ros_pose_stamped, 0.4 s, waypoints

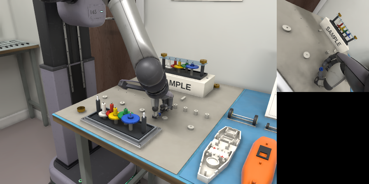R 516 -129 -2, 0 0 -100, -9 100 0, 10, tips 14 24 90, 15 55 91, 5 36 63, -8 34 56. Base. Camera 822 -649 342, -55 73 -40, 80 60 0
pose: {position: {x: 0.5162, y: -0.1286, z: -0.0018}, orientation: {x: -0.045, y: 0.999, z: 0.000, w: 0.000}}
gripper: {position: 0.0098}
thumb: {thumb_x: 0.0141, thumb_y: 0.0235, thumb_z: 0.0902}
index: {index_x: 0.0146, index_y: 0.0555, index_z: 0.0911}
middle: {middle_x: 0.0050, middle_y: 0.0364, middle_z: 0.0628}
ring: {ring_x: -0.0084, ring_y: 0.0339, ring_z: 0.0560}
base: {forward: 0.0000, left: 0.0000, turn_left: 0.000}

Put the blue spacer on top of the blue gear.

pose: {position: {x: 0.5162, y: -0.1286, z: -0.0044}, orientation: {x: -0.045, y: 0.999, z: 0.001, w: 0.000}}
gripper: {position: 0.0049}
thumb: {thumb_x: 0.0141, thumb_y: 0.0275, thumb_z: 0.0902}
index: {index_x: 0.0147, index_y: 0.0518, index_z: 0.0918}
middle: {middle_x: 0.0050, middle_y: 0.0365, middle_z: 0.0628}
ring: {ring_x: -0.0084, ring_y: 0.0340, ring_z: 0.0560}
base: {forward: -0.0002, left: 0.0000, turn_left: 0.000}
